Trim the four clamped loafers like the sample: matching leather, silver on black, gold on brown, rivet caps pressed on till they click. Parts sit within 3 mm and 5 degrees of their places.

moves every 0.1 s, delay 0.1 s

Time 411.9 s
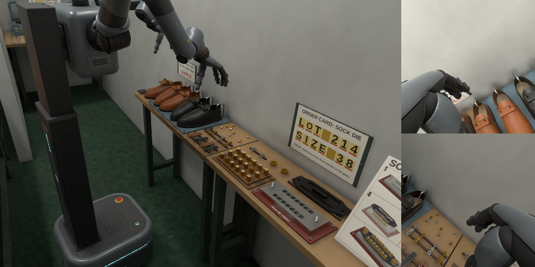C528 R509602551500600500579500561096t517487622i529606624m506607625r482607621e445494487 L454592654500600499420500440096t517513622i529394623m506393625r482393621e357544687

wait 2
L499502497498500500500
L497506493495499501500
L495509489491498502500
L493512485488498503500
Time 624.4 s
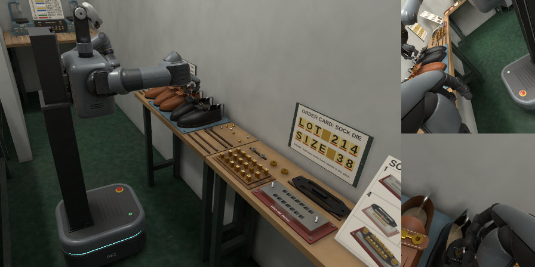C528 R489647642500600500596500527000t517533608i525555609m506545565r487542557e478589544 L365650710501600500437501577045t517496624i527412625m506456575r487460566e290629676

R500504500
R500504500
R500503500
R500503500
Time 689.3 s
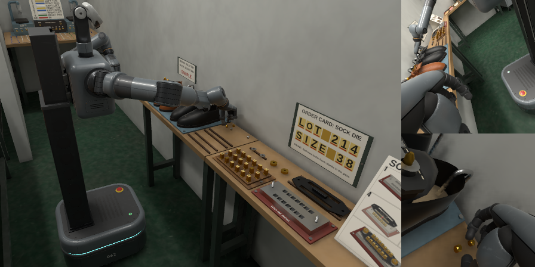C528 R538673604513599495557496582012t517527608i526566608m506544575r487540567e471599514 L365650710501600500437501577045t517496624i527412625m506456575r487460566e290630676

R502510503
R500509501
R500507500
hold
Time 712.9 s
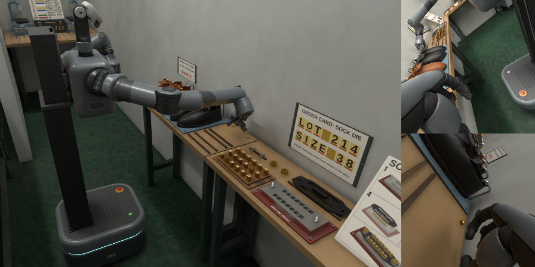C528 R555668583537588530460486591012t517526608i526566609m506543575r487541566e472608515 L365650710501600500437501577045t517496624i527412625m506456575r487460566e290629676

R513508490501496498500
R507504495
R503501498
hold
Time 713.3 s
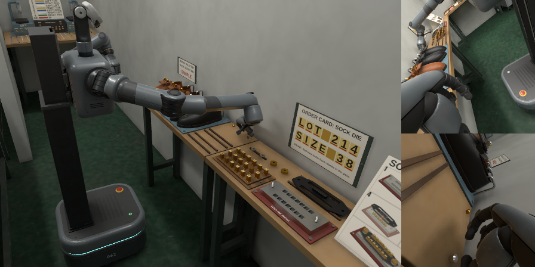C528 R560671579537587533455485588012t517526608i526566609m506543575r487541566e474611520 L365650710501600500437501577045t517496624i527412625m506456575r487460566e290629676

hold
R502503498
R504508497
R504511497
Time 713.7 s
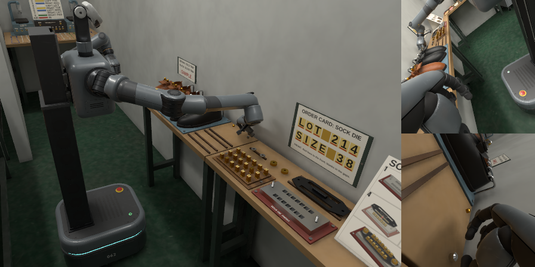C528 R560672579537587533455486588012t517526608i526566609m506543575r487541566e474612522 L365650710501600500437501577045t517496624i527412625m506456575r487460566e290629676

R503511498
R502509499
R500507500
R500504499
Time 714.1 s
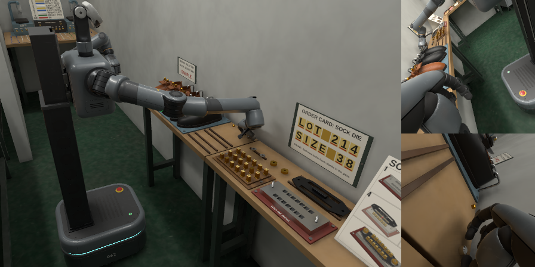C528 R562676578537587533455486588012t517526608i526566609m506543575r487541566e475614525 L365650710501600500437501577045t517496624i527412625m506456575r487460566e290629676

hold
hold
hold
Rt500505500i500494500
hold
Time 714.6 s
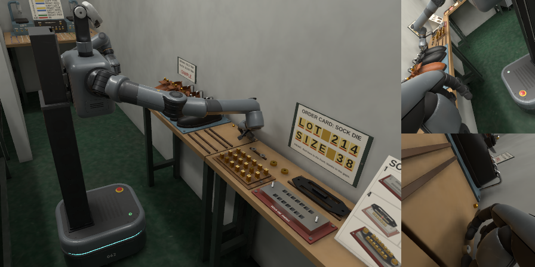C528 R562677578537587533455486588012t517526608i526566609m506543575r487541566e475614525 L365650710501600500437501577045t517496624i527412625m506456575r487460566e290629676

Ri500494500
Ri500494500
Rt500501500i500494500
Rt500501500i500494500
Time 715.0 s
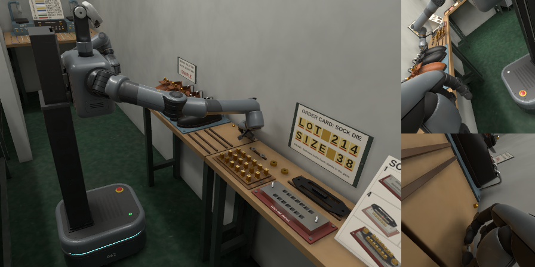C528 R562677578537587533455486588003t517531608i525557610m506543575r487541566e475614525 L365650710501600500437501577045t517496624i527412625m506456575r487460566e290629676

Rt500503499i500494499
Rt500501499i500499499
Rt500502499i500498498
Rt501504498i500496497m500500497r500500497
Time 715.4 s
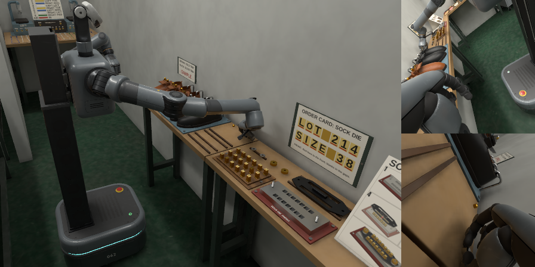C528 R562677578537587533455486588001t517532607i525555609m506543575r487541566e475614525 L365650710501600500437501577045t517496624i527412625m506456575r487460566e290629676

hold
Ri500495498m500500497r500500497
Rm500500497r500500497
Rm500500497r500500497
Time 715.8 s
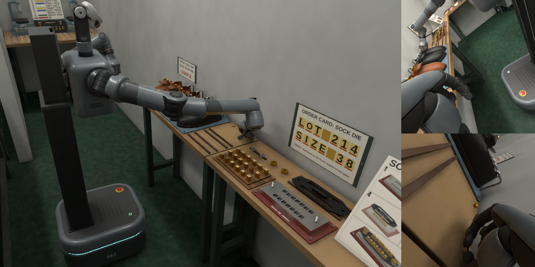C528 R562677578537587533455486588001t517532607i525554610m506544571r487541563e475614525 L365650710501600500437501577045t517496624i527412625m506456575r487460566e290629676

Rm500500497r500500497
R500495500
R499487501i500495497m500500497r500501498
R494481504500502499500e496487480
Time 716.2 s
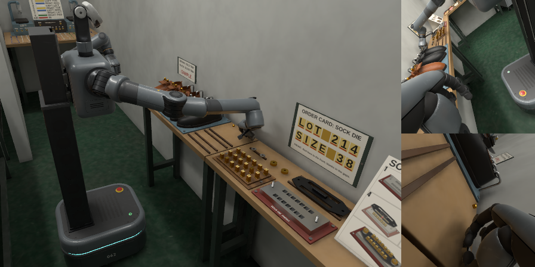C528 R562676578537587533455486588001t517532607i525554610m506544568r487541560e475614525 L365650710501600500437501577045t517496624i527412625m506456575r487460566e290629676

R484479510500506499500e489479465
R474479516500510500500e483475459
R466478521500513500500t501504499m500501499r500501499
R463478524500515500500
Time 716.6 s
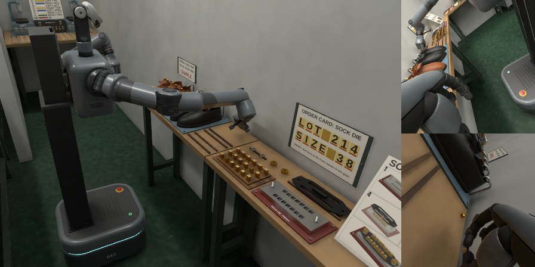C528 R554667583542587528465487593001t517532607i525554610m506544566r487542559e470606512 L365649710501600500437501577045t517496624i527412625m506456575r487460566e290629676

R462478525500517500500
R464479524500517501500
R470482521501514501500e488471492
R476485517501512500500e491480495
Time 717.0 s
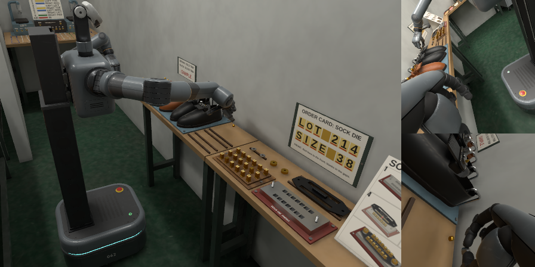C528 R539657592547587516489488599001t517532608i525554610m506545565r486543558e462592500 L365650710501600500437501577045t517496624i527412625m506456575r487460566e290629676

R478486515501511500500
R476486517501512500500
R474484518500513500500e497511494
R472482519500514500500e500511498
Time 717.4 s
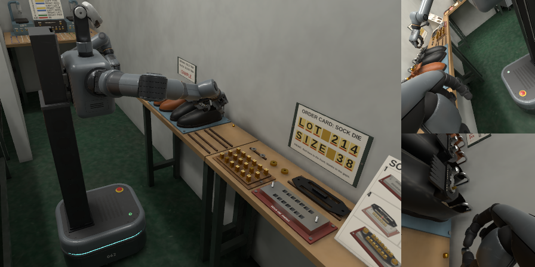C528 R527650600549587507509487599001t517532608i525554610m506545565r486543558e459589497 L365650710501600500437501577045t517496624i527412625m506456575r487460566e290629676

R469480522500516500500
R467478524501517499500
R470482521501514499500
R476489517500510500500
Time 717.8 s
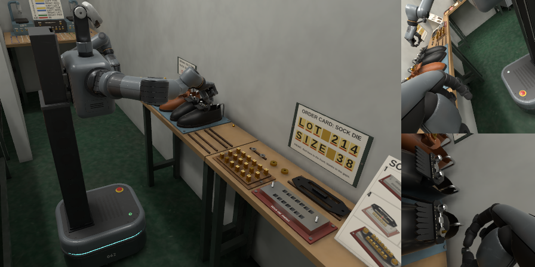C528 R513641608550586496531486594001t517532608i525554610m506545565r486543558e461591499 L365650710501600500437501577045t517496624i527412625m506456575r487460566e290629676

R485502510500507500500
R494510505500505500500
R499508501
hold
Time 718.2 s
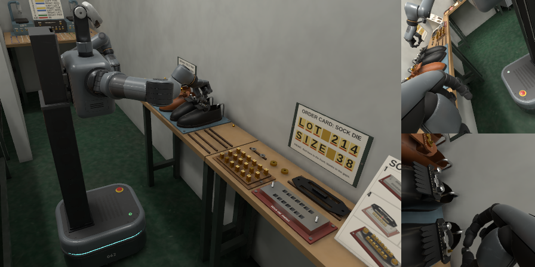C528 R509643611550586492538486591001t517532608i525554610m506545565r486543558e464594503 L365650710501600500437501577045t517496624i527412625m506456575r487460566e290629676

hold
R500503501
R500506501
R500507501
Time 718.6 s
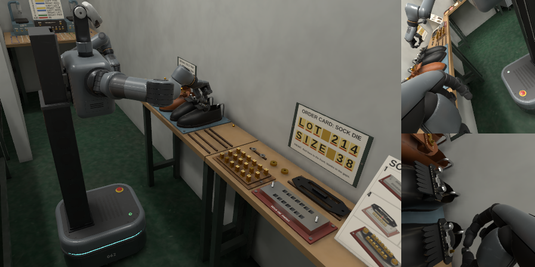C528 R509644611550586492538486592001t517532608i525554610m506545565r486543558e465594503 L365650710501600500437501577045t517496624i527412625m506456575r487460566e290629676

R500505501
R499503500
hold
hold
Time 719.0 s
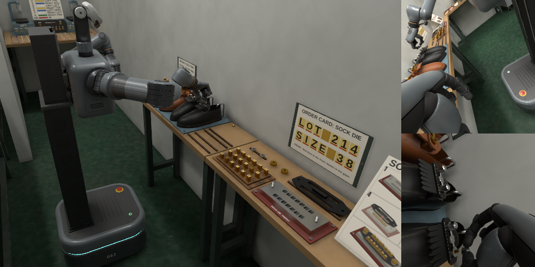C528 R509646611550586492538486592001t517532608i525554610m506545565r486543558e465595503 L365650710501600500437501577045t517496624i527412625m506456575r487460566e290629676

hold
R500501501
R500503501
R500504500
R500503500
R500503500
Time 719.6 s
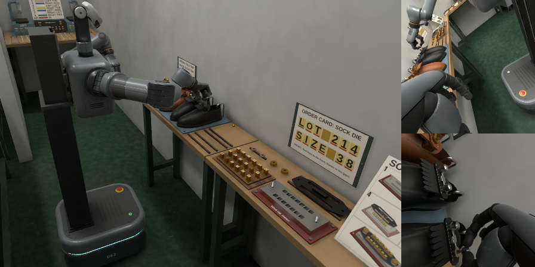C528 R509647611550586492538486592001t517532608i525554610m506545565r486543558e465596503 L365650710501600500437501577045t517496624i527412625m506456575r487460566e290629676

R500504500
R500504500
R500503499
R501502499
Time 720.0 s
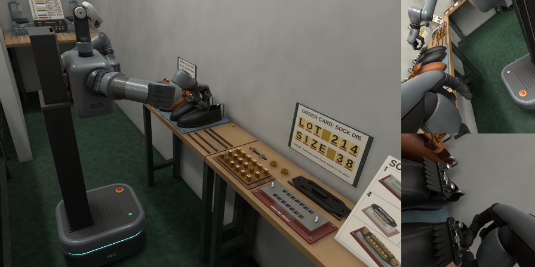C528 R509649612550587493538486592001t517532608i525554610m506545565r486543558e465597503 L365650710501600500437501577045t517496624i527412625m506456575r487460566e290629676

hold
hold
Rt501506498i499494496
R500501499t501509496i499491494
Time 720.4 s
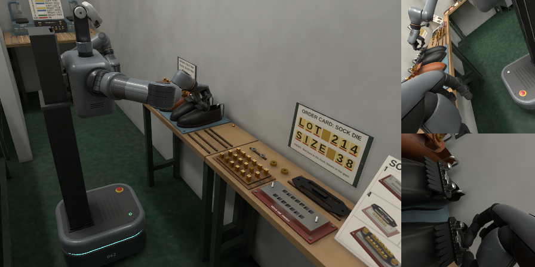C528 R509649612550586493538486592001t517532608i525554610m506545565r486543558e465597504 L365650710501600500437501577045t517496624i527412625m506456575r487460566e290629676

R500502499t502512495i499488492
R501503499m500500499r500500499
R501503499
R501504499
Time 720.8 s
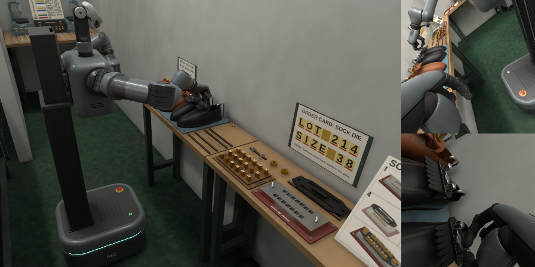C528 R509649612550586493538486592001t516532608i525554609m506545565r486543557e465597504 L365650710501600500437501577045t517496624i527412625m506456575r487460566e290629676

R501505499m500500499
R501506499
R501507499
R501508499
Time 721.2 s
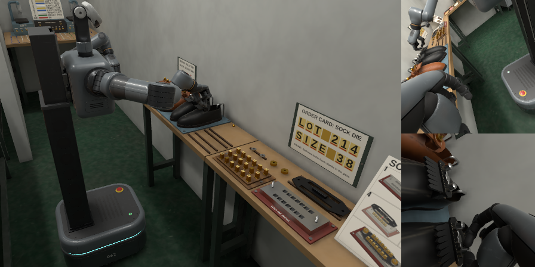C528 R509649612550586493538486592001t516532608i525554609m506545564r486543557e465597504 L365650710501600500437501577045t517496624i527412625m506456575r487460566e290629676

R501508498
R501509498
R501510498
hold
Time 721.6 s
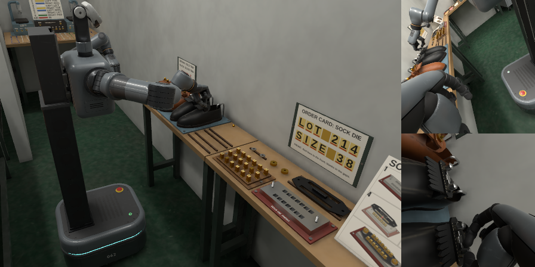C528 R509650612551586493538485592001t515532607i525554609m506545564r486543557e465597504 L365650710501600500437501577045t517496624i527412625m506456575r487460566e290629676

hold
R502507498t503506498i500494497
R502505498t501500500i500499500
Rt500499500i500501500
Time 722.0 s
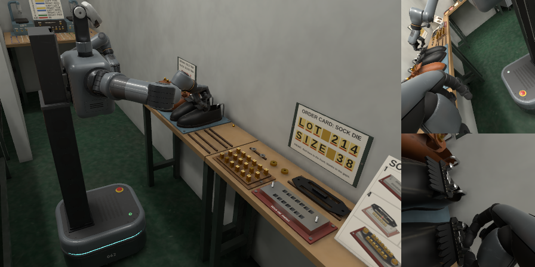C528 R509650612550586493538486592001t515532607i525554609m506545564r486543557e465597504 L365650710501600500437501577045t517496624i527412625m506456575r487460566e290629676

R501503499t500498500i500502500
R501496499t500497500i500503500
R502488499t500497500i500503501
R505485500500503501500t501493501i501512500m500499504r500499504
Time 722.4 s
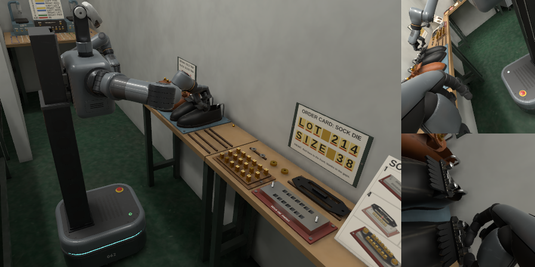C528 R509649611550587492538486591005t515529607i525556608m506545564r486543557e465596503 L365650710501600500437501577045t517496624i527412625m506456575r487460566e290629676

R507489500500507503500t502496500i501510500m500499507r500499505e504492507
R510494500501512505500t502499500i501507500m500499508r500499505
R511498499502515506500m500500506r500499505
R510500499503516507500m500501504r500499505
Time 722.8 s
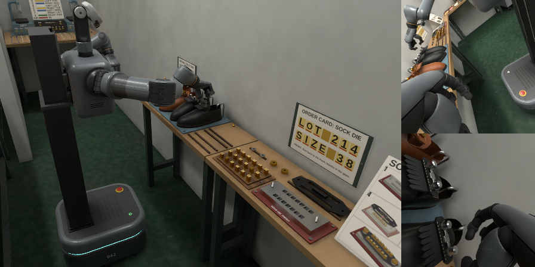C528 R512645611543589487550488586013t517525607i526566609m506543571r487541562e467595507 L365650710501600500437501577045t517496624i527412625m506456575r487460566e290629676

R510499499503517507500m500501503
R510499500503517506500
R510500500503517506500m500500501
R509500499504517506500
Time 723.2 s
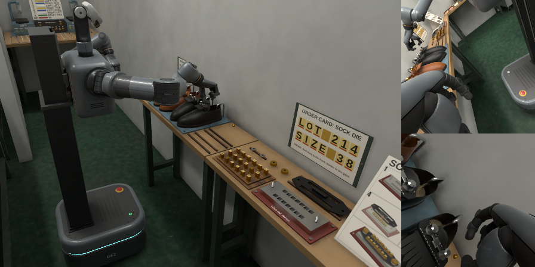C528 R516645611530594482571491570013t517526607i526566609m506544575r487540566e471596512 L365650710501600500437501577045t517496624i527412625m506456575r487460566e290629676

R509500498505517505500
R509500498505516505500
R508500499505516505500
R508500499505517505500
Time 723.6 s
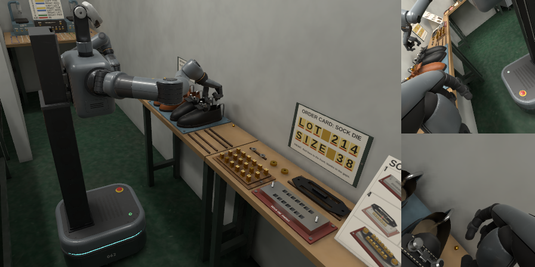C528 R520645610517597483587494549013t517526607i526566609m506544575r487540566e473597516 L365650710501600500437501577045t517496624i527412625m506456575r487460566e290629676

R508500499506517504500e503499507
R508500499506517504500
R508500497506517504500
R508500498507516503500
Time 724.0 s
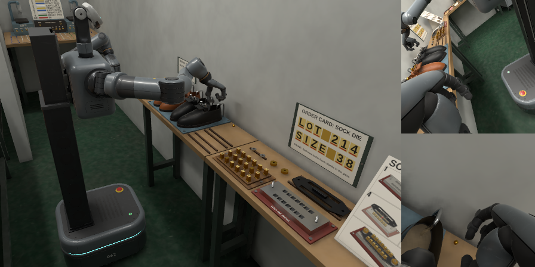C528 R523645610506599489597497525013t517526607i526566609m506544575r487540566e474598519 L365650710501600500437501577045t517496624i527412625m506456575r487460566e290630676

R508501497507516503500
R508500498506517502500
R507500498507517502500
R507501498507517501500
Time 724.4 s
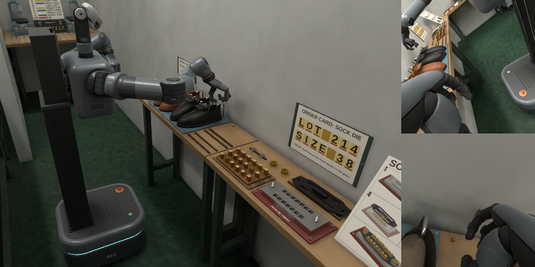C528 R526646609500600498600500500013t517526607i526566609m506544575r487540566e475599521 L365650710501600500437501577045t517496624i527412625m506456575r487460566e290630676

R507501498507516501500
R507501498507516500500
R507502497507517500500
R507503497507517500500
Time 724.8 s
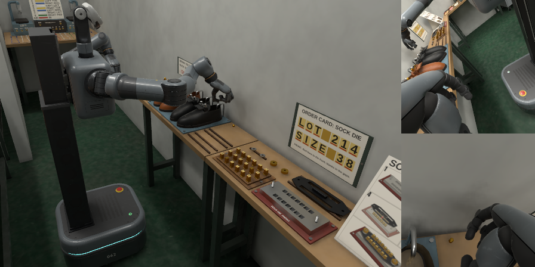C528 R529646609499600508598503478013t517526607i526566609m506544575r487540566e475601523 L365650710501600500437501577045t517496624i527412625m506456575r487460566e290630676

R507503498507517499500e502502504
R507502498507517498500
R507503498507516498500
R506505498507516498500
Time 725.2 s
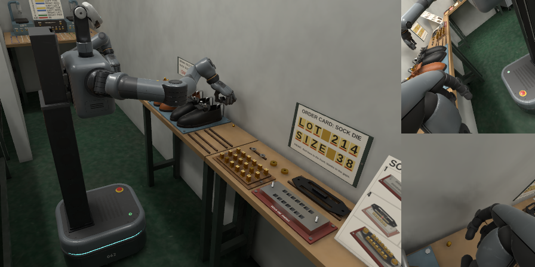C528 R533647608505598520587506452013t517526607i526566609m506544575r487540566e476603525 L365650710501600500437501577045t517496624i527412625m506456575r487460566e290629676

R507505498507517497500
R507506498507517496500
R507507498506515497500
R508511498504510498500
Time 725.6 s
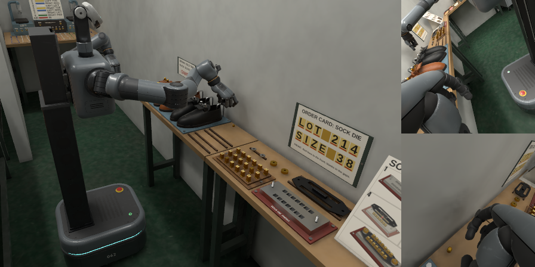C528 R535649608513595527575508434013t517526607i526566609m506544575r487540566e476606526 L365650710501600500437501577045t517496624i527412625m506456575r487460566e290629676

R511515498502505499500
R511524498e500508503
R510531498e500508503
R507534499
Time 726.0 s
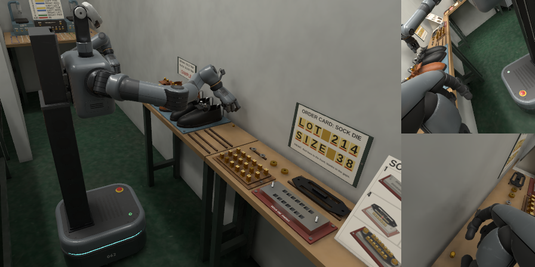C528 R540658607517594529568510428013t517526607i526566609m506544575r487540566e476610528 L365650710501600500437501577045t517496624i527412625m506456575r487460566e290629676

R503532500
R501525500500500499500
R500518499
R500509500
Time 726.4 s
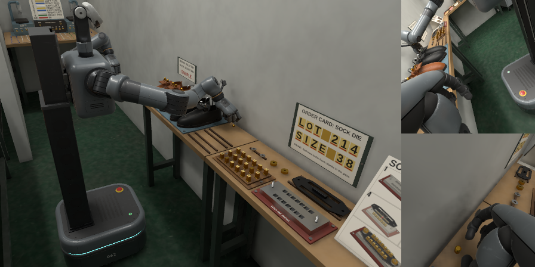C528 R542670607518594529568510428013t517526607i526566609m506544575r487540566e476615529 L365650710501600500437501577045t517496624i527412625m506456575r487460566e290629676

hold
R500500500
hold
R501500499
R505503499499501499500
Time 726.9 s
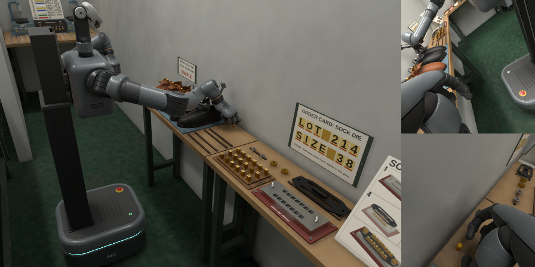C528 R542672607518594529568510428013t517526607i526566609m506544575r487540566e476615529 L365650710501600500437501577045t517496624i527412625m506456575r487460566e290629676

R508506499498501497500
R508510500498501497500
R507513500499501498500
R504511500
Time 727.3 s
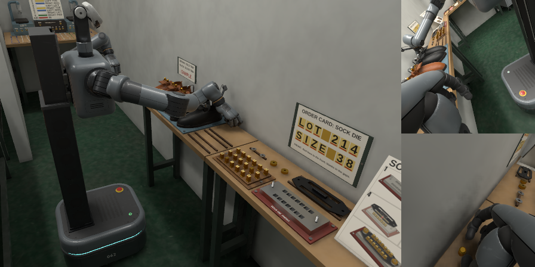C528 R545676607521594527567506426013t517526607i526566609m506544575r487540566e476618532 L365650710501600500437501577045t517496624i527412625m506456575r487460566e290629676

R501508500
R500505500
hold
hold
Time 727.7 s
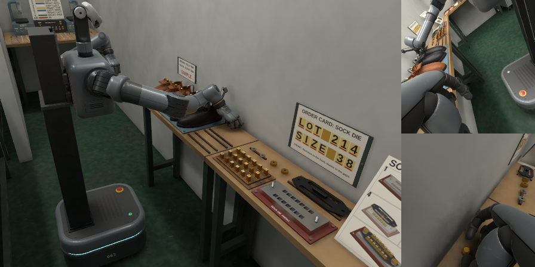C528 R546677607522594527567505426013t517526607i526566609m506544575r487540566e476618533 L365650710501600500437501577045t517496624i527412625m506456575r487460566e290629676

R499497499
R499490499e501491497
R500485500
R500486500
R499492500
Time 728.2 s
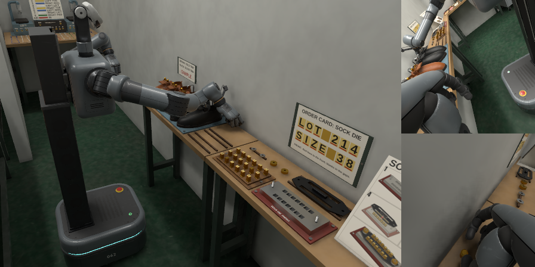C528 R546674607522594527567505426013t517526607i526566609m506544575r487540566e476616532 L365650710501600500437501577045t517496624i527412625m506456575r487460566e290629676

R500497500
hold
hold
R500504500
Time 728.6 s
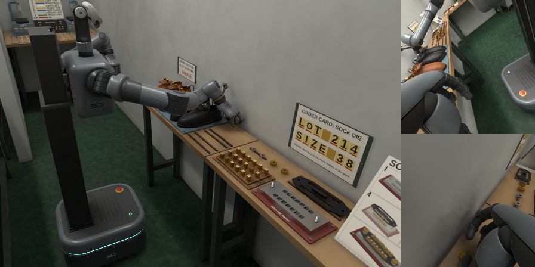C528 R546672607522594527567505426013t517526607i526566609m506544575r487540566e476615532 L365650710501600500437501577045t517496624i527412625m506456575r487460566e290629676

R500509500499500499500
R500512500
R500512500
R500509500
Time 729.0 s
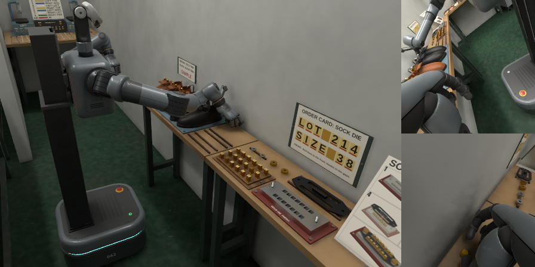C528 R546676607523594526567504426013t517526607i526566609m506544575r487540566e476617533 L365650710501600500437501577045t517496624i527412625m506456575r487460566e290629676

R500506500
R500505500
hold
hold
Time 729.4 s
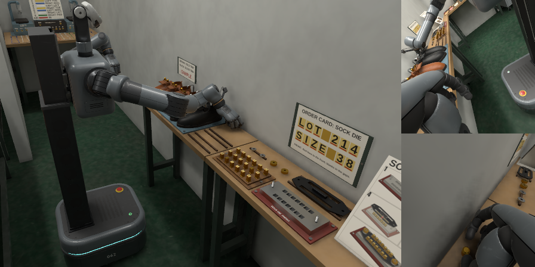C528 R546677607523594526567504426013t517526607i526566609m506544575r487540566e476618533 L365650710501600500437501577045t517496624i527412625m506456575r487460566e290629676

R500497499
R500491499
R500486500
R499485500
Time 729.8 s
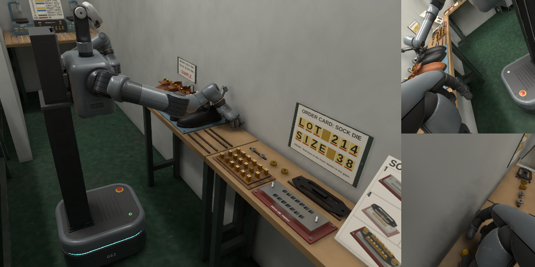C528 R546675607523594526567504426013t517526607i526566609m506544575r487540566e476617532 L365650710501600500437501577045t517496624i527412625m506456575r487460566e290629676

R499491500
hold
hold
hold
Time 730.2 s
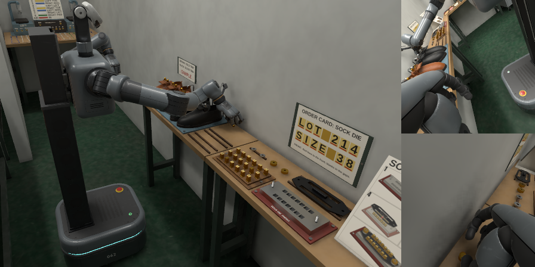C528 R546672607523594526568504426013t517526607i526566609m506544575r487540566e476616532 L365650710501600500437501577045t517496624i527412625m506456575r487460566e290629676

hold
R498500497
R496500494
R495499492
R496499493
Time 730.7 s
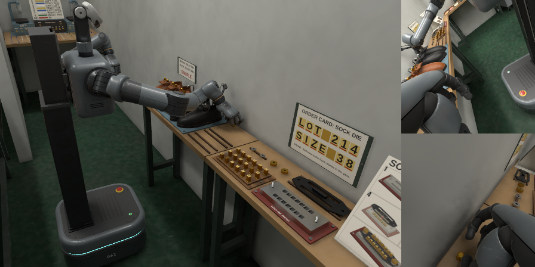C528 R545672605523594526567504426013t517526607i526566609m506544575r487540566e476616529 L365650710501600500437501577045t517496624i527412625m506456575r487460566e290629676

R498500496
hold
hold
hold
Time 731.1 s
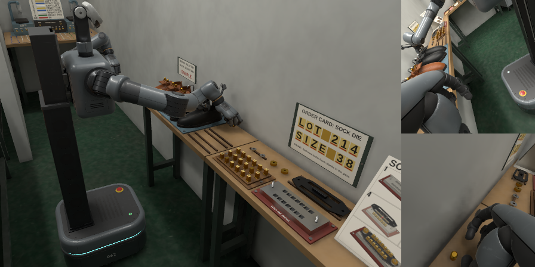C528 R544672604523594526567504426013t517526607i526566609m506544575r487540566e476616528 L365650710501600500437501577045t517496624i527412625m506456575r487460566e290629676

R502503504
R504507507501500500500
R504511508e502501509
R504512506e502501509
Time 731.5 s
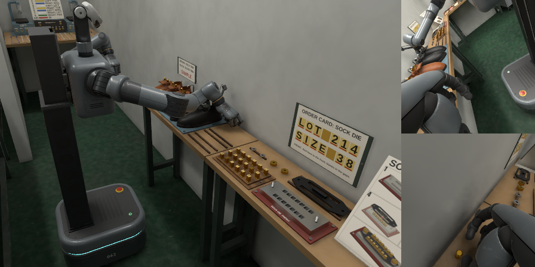C528 R545675606522594527567505426013t517526607i526566609m506544575r487540566e476616531 L365650710501600500437501577045t517496624i527412625m506456575r487460566e290629676

R502509504500500500500e500503505
R500508500
R500505500
hold
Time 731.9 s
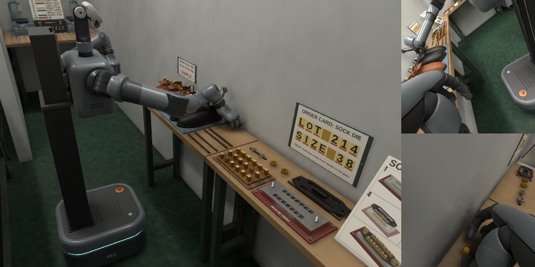C528 R546677607523594527567505426013t517526607i526566609m506544575r487540566e476617533 L365650710501600500437501577045t517496624i527412625m506456575r487460566e290629676

hold
hold
R499497499
R499490499
R500485500
